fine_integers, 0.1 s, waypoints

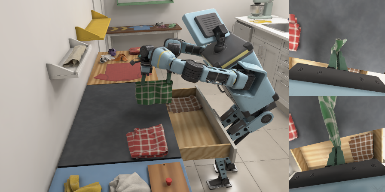R 491 92 990, 14 -2 -99, 0 -100 2, 4. L 652 97 988, 18 0 -98, 0 -100 0, 5. Base. Camera 706 1441 1600, -4 -88 -46, -100 7 -4
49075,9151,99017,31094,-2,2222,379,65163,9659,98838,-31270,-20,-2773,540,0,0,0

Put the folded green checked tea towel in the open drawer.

49020,9186,99011,31086,16,2306,0,65222,9684,98821,-31284,-86,-2717,0,-11629,5715,39
